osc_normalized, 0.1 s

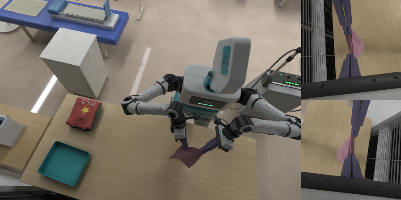R 431 -103 1196, 34 39 -85, 93 0 37, 3. L 434 -7 1195, 35 -38 -86, -93 0 -37, 2. Base. Camera 664 -266 2100, -45 -7 -89, -20 98 2

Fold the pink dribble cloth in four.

[0.000, 0.000, 0.000, 0.000, 0.000, 0.000, 1.00, 0.000, 0.000, 0.000, 0.000, 0.000, 0.000, 1.00, 0.000, 0.000, 0.000]
